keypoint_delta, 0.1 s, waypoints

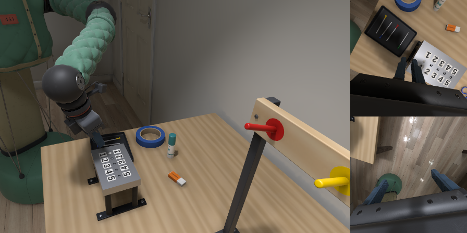R -565 263 439, 0 100 0, -50 0 -86, 110. L -184 447 558, 24 94 24, 71 0 -71, 15. Camera 583, 5 53 85, 100 -9 0

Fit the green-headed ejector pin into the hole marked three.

R500500500500499500500499500 L516502517464511493447512466
